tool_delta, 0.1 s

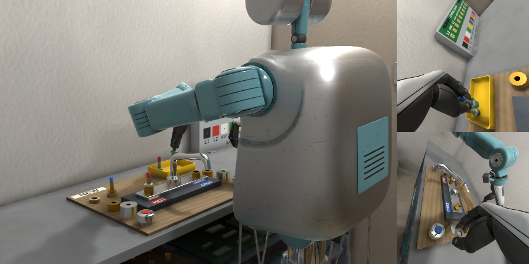R 153 410 1529, 0 100 0, -100 0 -7, 19, tips 16 30 124, 24 63 126, 7 64 125. L -80 420 1587, -25 97 5, 5 7 -100, 3, tips 15 -38 124, 24 -55 126, 7 -56 125. Base. Camera 546, 0 23 97, 100 0 0

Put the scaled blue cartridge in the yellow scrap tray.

R500500500500500500485t500507498i499496498m500498500 L496486527501501500497t501491497i498505498m500504498 B500500500
